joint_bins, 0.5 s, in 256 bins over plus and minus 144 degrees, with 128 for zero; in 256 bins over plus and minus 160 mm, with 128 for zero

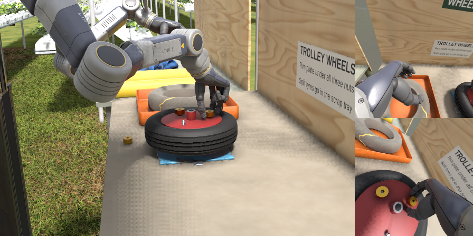R joints 44 51 -90 92 49 -55 2, 497 -68 108, 0 -1 -100, 70 71 0, 36, tips 15 21 124, 24 72 125, 6 72 125, -10 41 63, -21 38 57. L joints 82 22 -45 107 61 -82 10, 460 311 241, 23 -64 -73, -96 -27 -6, 65, tips 15 -7 124, 21 -87 125, 4 -87 126, -13 -87 122, -28 -89 109. Torso joints 716. Base. Camera 290 -1254 457, 9 95 -29, 99 -11 -3

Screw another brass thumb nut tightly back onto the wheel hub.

116 135 134 107 165 113 67 95 128 128 128 128 128 128 128 128 128 128 128 129 128 128 129 128 128 128 128 128 128 128 172 128 128 128 128 128 128 128 128 128 128 128 128 128 128 128 128 128 128 128
